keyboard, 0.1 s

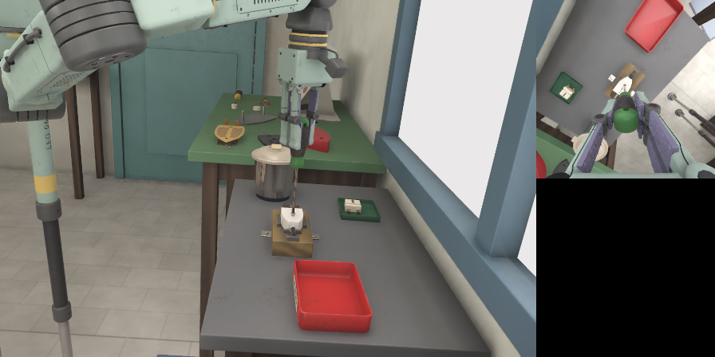R 69 206 788, 0 100 0, -79 0 -61, 28. Base. Camera 1123, 2 35 94, 100 -6 0

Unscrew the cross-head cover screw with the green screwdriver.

> q12 x9
